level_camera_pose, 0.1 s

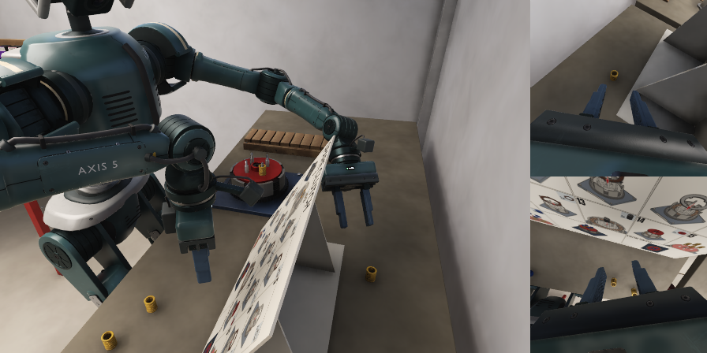R -110 394 391, -1 100 0, 19 0 -98, 45. L 173 447 549, 7 64 -77, -100 0 -9, 42. Base. Camera 531, -2 52 85, 100 3 0
R473599348499600500519500402045 L543612387507564423400500491042 B500500500

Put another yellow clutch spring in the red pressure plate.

L548615377508564423400501491042
